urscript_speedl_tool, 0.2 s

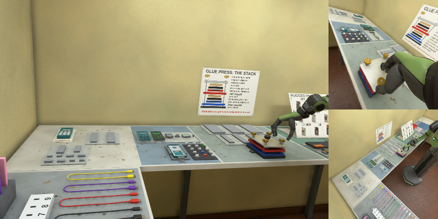R 616 371 1173, -16 98 -14, -74 -2 68, 50, tips 15 14 124, 21 79 126, 4 79 125, -12 80 122. Base. Camera 478, 2 23 97, 100 -7 0

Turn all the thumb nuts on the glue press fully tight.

speedl(in_tool([0.001, 0.005, 0.001, 0.00, 0.00, 0.00]), a=5)
rq_move(123)
set_thumb([0.000, 0.000, 0.000])
set_index([0.000, 0.000, 0.000])
set_middle([0.000, 0.000, 0.000])
set_ring([0.000, 0.000, 0.000])
set_base([0.000, 0.000, 0.00])
